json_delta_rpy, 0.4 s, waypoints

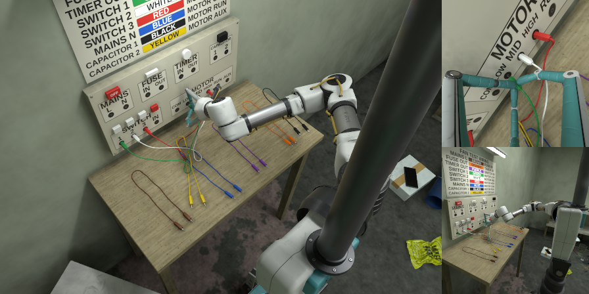R 731 -224 93, 76 -12 -64, -64 -8 -76, 5, tips 0 -4 163, 11 3 168, -11 4 168. Base. Camera -17 295 1036, 44 -41 -80, -66 -75 1

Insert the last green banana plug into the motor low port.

{"arm": {"position": {"x": 3.8, "y": 0.0, "z": 5.9}, "rotation": {"roll": -0.7, "pitch": -9.9, "yaw": 1.4}, "grip": 0.00, "thumb": {"thumb_x": 0.0, "thumb_y": 3.2, "thumb_z": -1.3}, "index": {"index_x": -12.8, "index_y": -5.1, "index_z": -7.1}, "middle": {"middle_x": 12.2, "middle_y": -4.4, "middle_z": -6.8}}, "base": {"forward": 0.0, "left": -0.1, "turn_left": 0.0}}
